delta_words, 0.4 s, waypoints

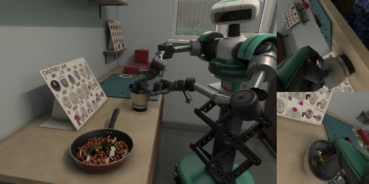R 21 358 1015, -1 100 1, -68 -1 74, 14, tips 13 27 124, 15 66 126, 6 45 64, -10 41 58, -22 41 51. L 87 350 1030, -92 31 -24, 25 -1 -97, 12, tips 15 -28 124, 15 -65 125, 6 -45 62, -10 -43 56, -22 -42 51. Base. Camera 1244, 1 32 95, 100 -3 0

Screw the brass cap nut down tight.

R right 0 ccw 10 open 1t501499500i500502500m500498507r500499505l501498507 L right 0 tipaway 0 close 12t505465485i507536483m500500500r500501500l501501500 B500500500
